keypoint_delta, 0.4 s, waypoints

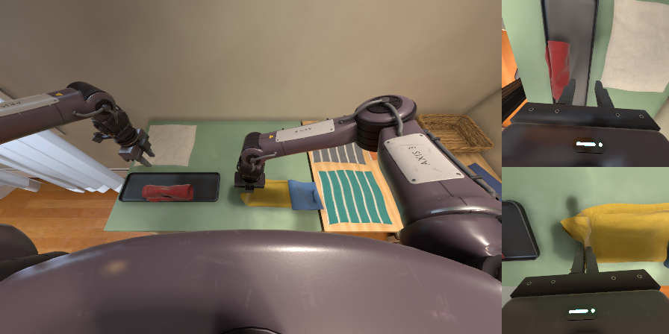R -11 661 268, -7 100 4, 100 7 -1, 3. L -403 565 355, 0 100 0, 0 0 100, 37. Base. Head 0 60. Camera 1508, 0 87 49, 100 0 0

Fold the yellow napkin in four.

R548469498484497505474499505 L500500500 B500500500 E500499
